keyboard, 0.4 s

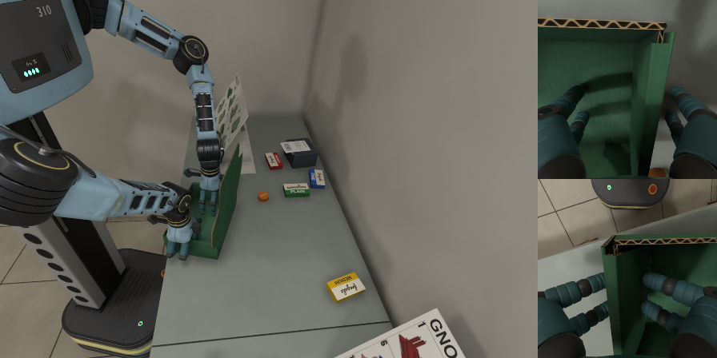R -189 698 477, 1 100 8, 15 -8 99, 31, tips 19 -24 110, 19 23 111, -19 23 111, -19 -22 110. L -144 707 682, 0 100 2, 13 -2 99, 101, tips 19 58 131, 19 -59 131, -19 -58 131, -19 58 131. Base. Camera 1524, 5 66 75, 100 -8 0

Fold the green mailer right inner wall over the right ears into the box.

R> d1 f1 s2 k2 x13 thumb 0 5 -1 index 0 -5 -2 middle 0 -5 -2 ring 0 5 -2 L> index 0 0 2
